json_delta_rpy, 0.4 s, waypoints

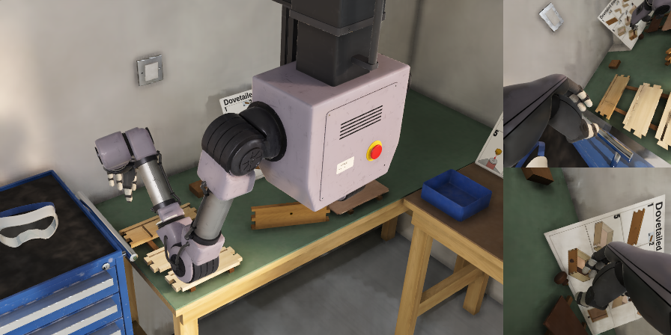R 555 -371 91, 6 -55 -83, 99 10 0, 37, tips 15 21 125, 23 73 125, 5 73 125, -11 40 66, -27 37 59. L 470 234 274, 0 0 -100, -82 57 0, 35, tips 15 -22 124, 23 -72 125, 5 -72 125, -13 -71 122, -33 -72 110. Base. Camera -807 901 1281, 63 -54 -55, -65 -76 1

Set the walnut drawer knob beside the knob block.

{"right": {"position": {"x": 6.1, "y": 1.0, "z": -64.8}, "rotation": {"roll": -1.2, "pitch": -8.9, "yaw": 0.8}, "thumb": {"thumb_x": 0.1, "thumb_y": 1.5, "thumb_z": 0.0}, "index": {"index_x": 0.0, "index_y": -1.0, "index_z": 0.0}, "middle": {"middle_x": 0.0, "middle_y": -1.0, "middle_z": 0.0}, "ring": {"ring_x": -0.3, "ring_y": 0.0, "ring_z": 0.1}, "little": {"little_x": 0.0, "little_y": 0.0, "little_z": 0.1}}, "left": {"position": {"x": -0.3, "y": -0.1, "z": -0.4}, "thumb": {"thumb_x": 0.2, "thumb_y": -0.4, "thumb_z": 0.3}, "index": {"index_x": -0.1, "index_y": 0.7, "index_z": 0.5}, "ring": {"ring_x": -0.5, "ring_y": -0.7, "ring_z": 0.0}, "little": {"little_x": -0.2, "little_y": 0.0, "little_z": 0.0}}, "base": {"forward": -0.1, "left": 0.1, "turn_left": 0.0}}
